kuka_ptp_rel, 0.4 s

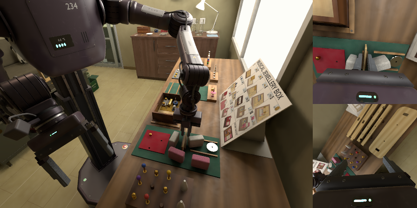R joints -15 5 -9 139 9 -88 29, 439 -182 230, 56 7 -82, -36 -88 -32, 110. L joints 74 37 -103 82 -66 -10 68, 489 203 46, 0 0 -100, 92 39 0, 16. Torso joints 780. Base. Camera 709 -211 550, -55 59 -59, 75 65 -5

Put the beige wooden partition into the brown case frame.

L: GRIP(0.0)
